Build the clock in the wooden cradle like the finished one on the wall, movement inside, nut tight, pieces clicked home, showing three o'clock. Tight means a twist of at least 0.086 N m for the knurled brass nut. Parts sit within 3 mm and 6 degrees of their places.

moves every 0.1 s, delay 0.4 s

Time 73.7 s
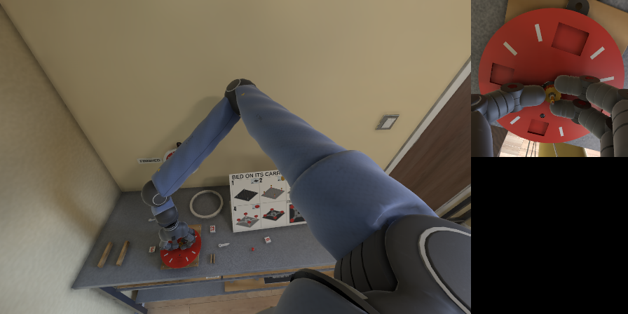C539 R439699336500600500597500525007t500484658i515515660m485512659e507551394

R501500500500550500500
R501499500500549500500e509515501
R501499499500550499500
R501498499500549499500
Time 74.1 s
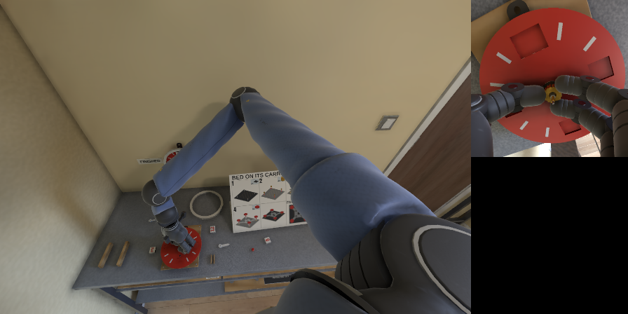C539 R439700336500600499589500454007t500484658i515515660m485512660e511558395

R501498499501549500500e510515501
R501499499501550500500
R500499498500550500500e507512500
R500499498500550500500
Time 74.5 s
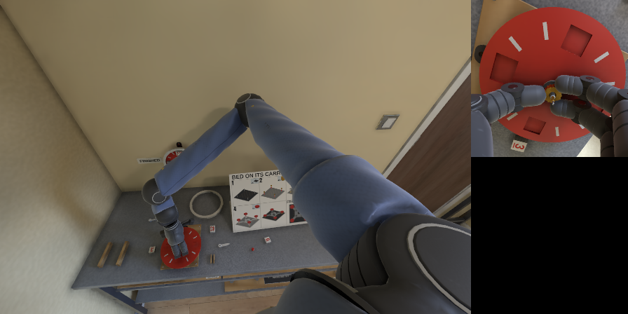C539 R439699337500600500543500410007t500484658i515515660m485512660e515564395

R500498499500549500500
R500498499500549500500e509513500
R500498498500550500500
R500498498501550500500
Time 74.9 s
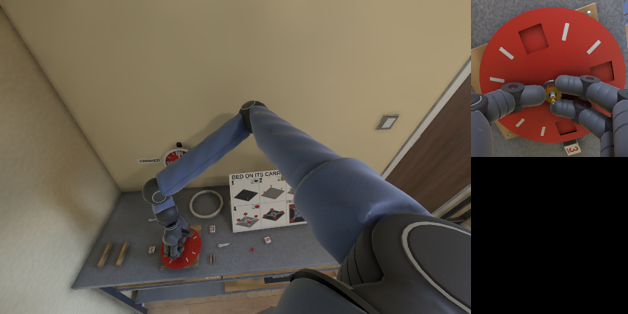C539 R439699337500600500462500408007t500484658i515515660m485512660e518570396

R500499498501550500500e505511499
R499499498500549500500
R499498499500549500500
R499499499500550500500e505513498
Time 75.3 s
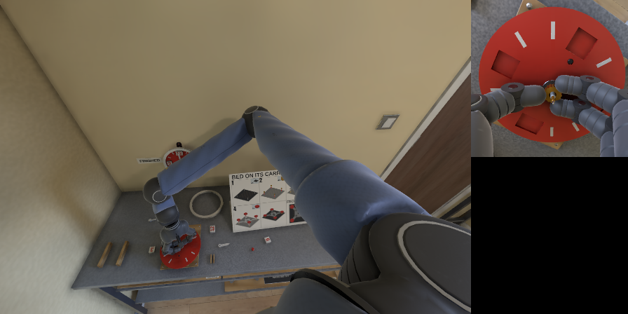C539 R439699336500600499410499456007t500484658i515516660m485512660e521575395

R499499499500547500500e501504499
R498499499500540500500e499498500
R498498500500528500500e504507499
R499498501500514500500
